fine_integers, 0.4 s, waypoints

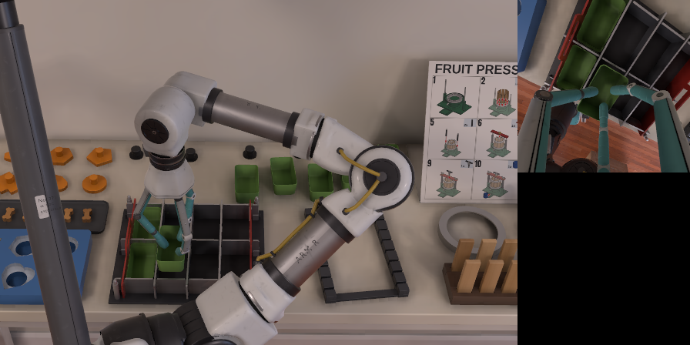R 388 -221 931, -1 -1 -100, -34 -94 1, 24, tips 0 -17 199, 17 9 199, -16 9 199. Base. Camera -563 -7 1980, 69 -27 -67, -34 -94 3
38826,-22135,93089,30840,-5356,-131,2369,0,-1725,19853,1688,918,19894,-1587,904,19855,0,0,0

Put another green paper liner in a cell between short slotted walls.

38825,-22111,89798,30829,-5244,-18,3318,0,-2291,19969,1931,1344,19981,-1832,1321,19947,6,-3,1
